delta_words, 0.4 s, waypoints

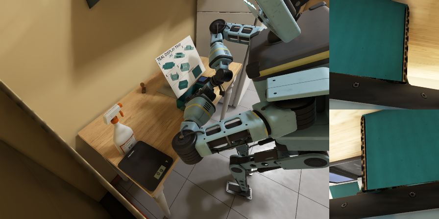R 180 636 817, -47 77 43, -65 3 -76, 20. L 41 633 659, -52 74 42, -66 -3 -75, 20. Base. Camera 658, -8 69 72, 99 12 0

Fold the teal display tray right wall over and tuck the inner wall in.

R up 47 away 1 tipnear 1 tipleft 1 open 30 L right 4 up 41 tipaway 1 ccw 1 tipright 1 open 30 B500500500
